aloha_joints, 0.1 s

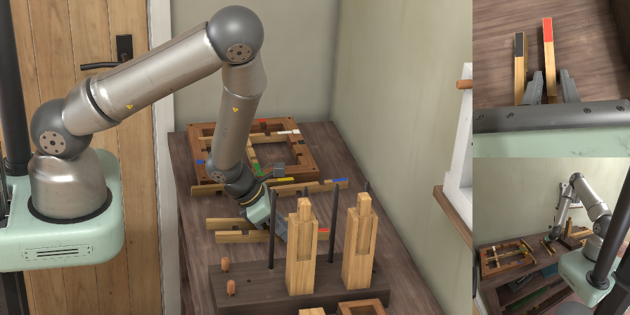R joints 16 53 26 136 26 -50 154, 492 42 22, 61 -6 -79, -10 -100 0, 26. Torso joints 585. Base. Camera 157 -1336 1041, 14 85 -51, 99 -15 1
[0.282, 0.927, 0.460, 2.374, 0.459, -0.870, 2.681, 0.23, 0.585, 0.000, 0.000, 0.000]

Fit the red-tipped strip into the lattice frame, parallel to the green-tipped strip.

[0.282, 0.932, 0.459, 2.373, 0.455, -0.874, 2.683, 0.23, 0.585, 0.000, 0.000, 0.000]
